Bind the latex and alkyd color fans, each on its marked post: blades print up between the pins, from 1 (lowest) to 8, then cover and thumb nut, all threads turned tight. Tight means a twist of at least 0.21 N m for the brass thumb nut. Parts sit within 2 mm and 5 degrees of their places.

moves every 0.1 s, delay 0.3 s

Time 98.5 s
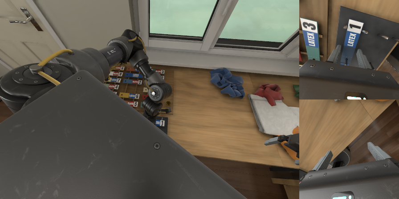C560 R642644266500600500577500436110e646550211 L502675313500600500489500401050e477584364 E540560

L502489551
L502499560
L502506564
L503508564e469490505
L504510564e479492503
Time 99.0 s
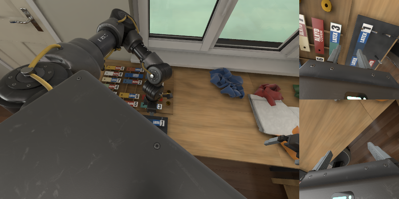C560 R642644266500600500577500436110e646550211 L503663329500600500489500401050e470568370 E540560

L504510563
L503510564
L503510563
L503510563
L503510562
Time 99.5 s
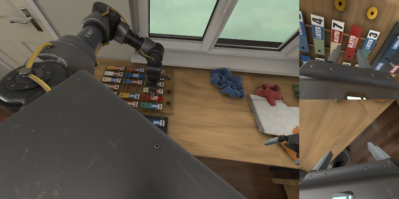C560 R642644266500600500577500436110e646550211 L504667359500600500489499401050e456564373 E540560

L503509556e521504498
L503508549
L503505537
L501504522
L501502510
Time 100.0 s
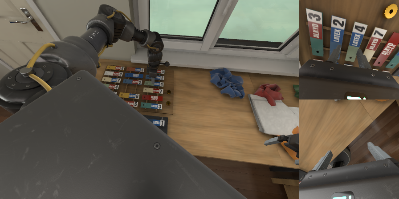C560 R642644266500600500577500436110e646550211 L506672393500600499489499401050e460566372 E540560

hold
hold
hold
hold
hold
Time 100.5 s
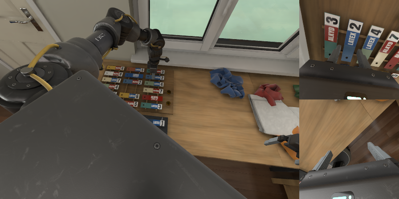C560 R642644266500600500577500436110e646550211 L506674401500600500489500401050e467568371 E540560

L500509500
L500517500
L499516499
L500507500
L500502500
hold
